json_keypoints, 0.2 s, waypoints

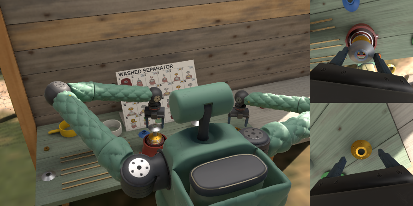R 612 -566 54, 0 0 -100, -42 -91 0, 97. L 610 -1 191, 0 0 -100, -38 -92 0, 77. Base. Camera -657 407 1199, 80 -26 -54, -32 -95 -2
{"right": {"points": [611.6, -566.4, 173.7, 636.6, -513.3, 53.8, 587.7, -619.4, 53.6]}, "left": {"points": [609.3, -0.8, 310.7, 591.2, -45.2, 190.5, 628.4, 44.0, 190.9]}, "base": [0.0, 0.0, 0.000]}

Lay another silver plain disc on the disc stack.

{"right": {"points": [611.5, -566.5, 173.7, 636.5, -513.4, 53.9, 587.6, -619.4, 53.6]}, "left": {"points": [608.3, 0.1, 299.4, 592.3, -39.2, 179.3, 625.3, 40.0, 179.6]}, "base": [-0.1, 0.0, 0.000]}
